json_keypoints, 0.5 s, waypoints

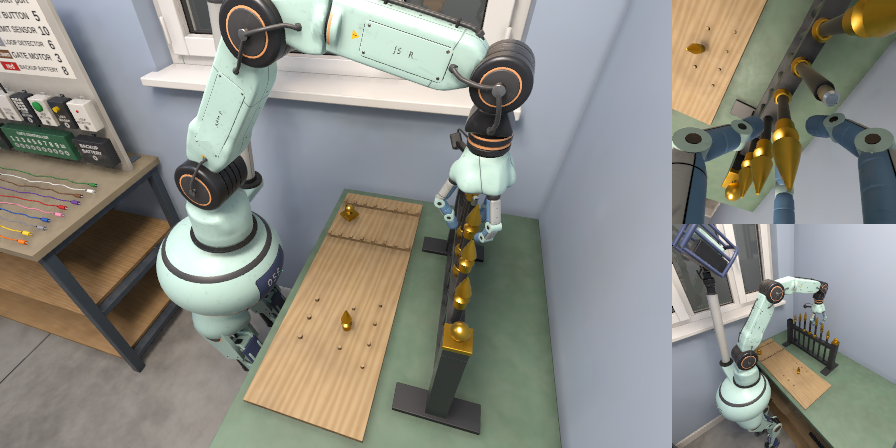R 540 -41 353, 4 0 -100, 100 2 4, 42, tips 0 -29 147, 26 15 147, -24 14 146. Base. Camera 488 -555 787, -27 70 -67, 95 32 -5
{"arm": {"points": [535.6, -41.9, 473.3, 508.9, -41.9, 352.2, 571.3, -40.9, 354.6], "thumb": [0.0, -28.9, 146.6], "index": [26.3, 15.3, 146.5], "middle": [-24.4, 14.3, 146.5]}, "base": [0.0, 0.0, 0.000]}

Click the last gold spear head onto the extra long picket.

{"arm": {"points": [535.2, -41.7, 485.0, 512.1, -41.9, 364.0, 568.3, -41.0, 366.3], "thumb": [0.0, -26.3, 146.3], "index": [22.5, 12.8, 146.3], "middle": [-22.6, 12.9, 146.7]}, "base": [-0.1, -0.1, 0.000]}
